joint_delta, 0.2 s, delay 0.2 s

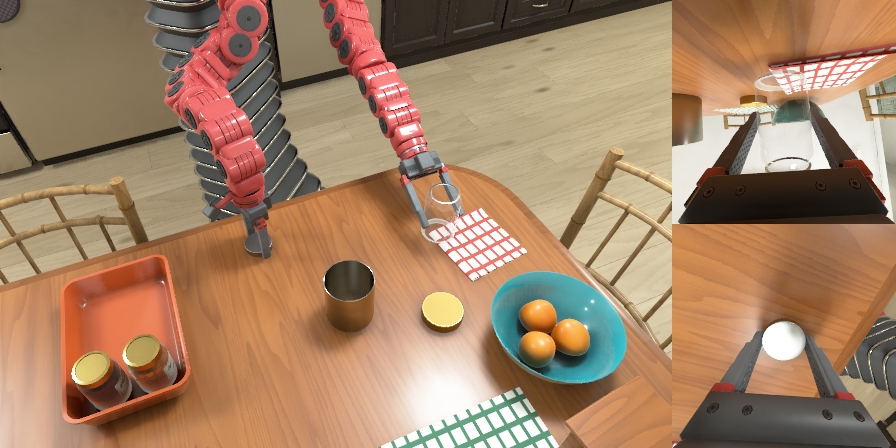R joints 47 4 30 27 65 -37 -87, 283 -509 763, 0 0 -100, -84 54 0, 59. L joints -17 14 -17 8 -27 -6 3, 641 -343 821, 63 -61 -48, 69 72 0, 71. Torso joints 687. Camera 753 -1083 1588, -30 61 -73, 92 40 -4

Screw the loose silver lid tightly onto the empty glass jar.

R410532493492505474449490 L501500500500500500499490
